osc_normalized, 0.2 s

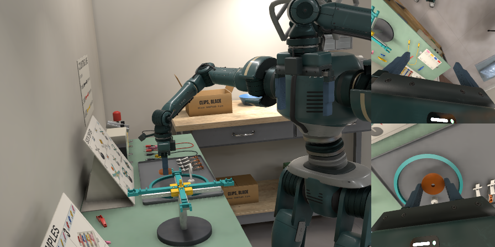R 290 -516 912, 0 -2 -100, -59 -81 1, 54. L 433 238 1272, 0 0 -100, 0 100 0, 110. Base. Camera 1218 805 1476, -60 -76 -23, -77 63 -7

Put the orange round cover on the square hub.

[0.097, 0.172, 0.252, 0.000, 0.000, 0.000, 0.18, 0.000, 0.000, 0.000, 0.000, 0.000, 0.000, -1.00, 0.000, 0.000, 0.000]
